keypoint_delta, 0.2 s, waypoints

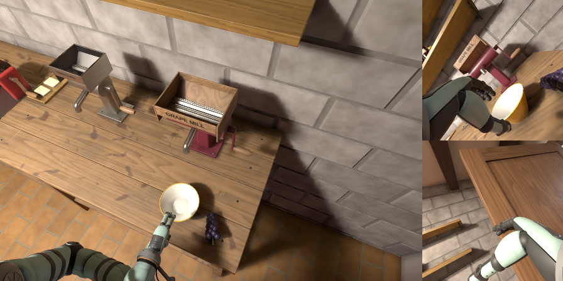R -36 277 -188, -17 5 99, 89 -42 17, 81, tips 13 -10 103, 18 89 104, 3 90 105. L -145 803 193, 13 84 53, -20 54 -82, 53, tips 13 -7 105, 18 -72 106, 4 -71 105. Camera 908, -1 84 55, 100 2 0

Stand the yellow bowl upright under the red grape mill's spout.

R500500501500500499500500499 L503526515504487517495510483t500490500i500511500m500510500
